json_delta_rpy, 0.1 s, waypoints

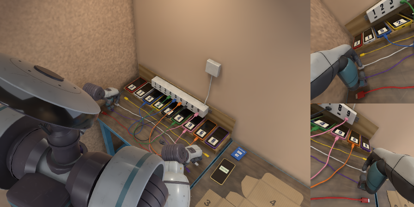R 488 -231 29, 4 -3 -100, 82 -57 5, 6, tips 24 38 133, 27 75 135, 8 54 93. L 674 322 32, 5 -1 -100, -100 4 -5, 9, tips 24 -36 133, 26 -78 135, 8 -54 93. Base. Camera -198 -361 1177, 62 29 -72, 41 -91 -1

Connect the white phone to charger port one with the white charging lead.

{"right": {"position": {"x": 0.9, "y": 0.5, "z": 0.1}, "rotation": {"roll": 0.1, "pitch": 0.5, "yaw": 0.3}, "thumb": {"thumb_x": 0.0, "thumb_y": 0.8, "thumb_z": 0.5}, "index": {"index_x": -0.2, "index_y": 2.0, "index_z": 0.5}, "middle": {"middle_x": -0.2, "middle_y": 0.1, "middle_z": -0.4}}, "left": {"position": {"x": 0.3, "y": -0.6, "z": -0.9}, "rotation": {"roll": 0.2, "pitch": 0.6, "yaw": -0.5}, "grip": 0.09, "thumb": {"thumb_x": 0.0, "thumb_y": 0.2, "thumb_z": 0.4}, "index": {"index_x": 0.1, "index_y": -1.2, "index_z": 0.4}, "middle": {"middle_x": 0.0, "middle_y": 0.0, "middle_z": 0.7}}, "base": {"forward": 0.2, "left": -0.5, "turn_left": 0.0}}
